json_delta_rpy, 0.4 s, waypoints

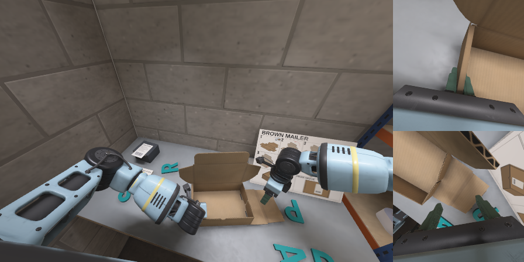R 429 -257 116, 1 3 -100, 81 -58 -1, 79. L 381 60 28, 53 7 -85, 15 -99 1, 9. Base. Camera 96 10 660, 81 9 -58, 11 -99 0

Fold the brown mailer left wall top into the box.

{"right": {"position": {"x": 6.4, "y": -18.1, "z": -27.5}, "rotation": {"roll": 0.7, "pitch": 1.2, "yaw": -17.6}, "grip": 0.80}, "left": {"position": {"x": -3.2, "y": 7.0, "z": -0.6}, "rotation": {"roll": -0.2, "pitch": 0.0, "yaw": 0.0}, "grip": 0.00}}
